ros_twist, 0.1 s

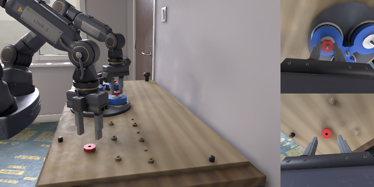R 422 -440 74, 0 0 -100, 79 -61 0, 53. L 536 -44 84, 0 0 -100, -92 -39 0, 33. Base. Camera 448 -1062 358, 18 95 -27, 98 -19 0

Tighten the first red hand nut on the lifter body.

right_twist: {linear: {x: 0.000, y: 0.000, z: 0.000}, angular: {x: 0.00, y: 0.00, z: 0.00}}
right_gripper: {position: 0.053}
left_twist: {linear: {x: 0.000, y: 0.000, z: 0.000}, angular: {x: 0.00, y: 0.01, z: -2.10}}
left_gripper: {position: 0.000}
cmd_vel: {linear: {x: 0.000, y: 0.000}, angular: {z: 0.00}}
